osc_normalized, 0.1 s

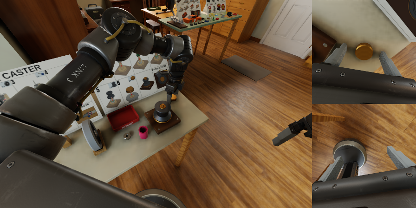R 392 -324 939, 0 0 -100, 0 -100 0, 110. L 626 88 795, 0 0 -100, 97 -24 0, 82. Base. Head 18 48. Camera 125 24 1286, 64 21 -74, 31 -95 0

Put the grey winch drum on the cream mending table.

[0.000, 0.000, 0.000, 0.000, 0.000, 0.000, -1.00, 0.000, 0.000, 0.000, 0.000, 0.000, 0.000, -0.64, 0.000, 0.000, 0.000, 0.000, 0.000]
